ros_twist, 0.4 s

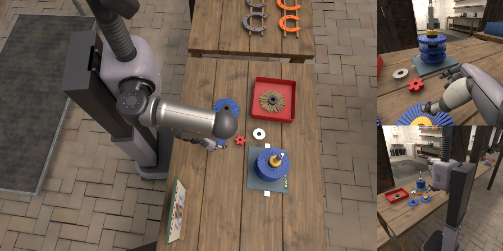R 355 -159 86, 64 38 -67, 51 -86 0, 43, tips 13 1 104, 12 77 106, 5 36 62, -9 34 55. Base. Camera 282 -510 1141, -6 38 -92, 100 -3 -8

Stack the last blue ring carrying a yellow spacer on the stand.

twist: {linear: {x: -0.074, y: 0.058, z: -0.041}, angular: {x: -0.01, y: 0.00, z: 0.16}}
gripper: {position: 0.043}
thumb: {thumb_x: 0.000, thumb_y: 0.000, thumb_z: 0.000}
index: {index_x: 0.000, index_y: 0.000, index_z: 0.000}
middle: {middle_x: 0.000, middle_y: 0.000, middle_z: 0.000}
ring: {ring_x: 0.000, ring_y: 0.000, ring_z: 0.000}
cmd_vel: {linear: {x: 0.000, y: 0.000}, angular: {z: 0.000}}
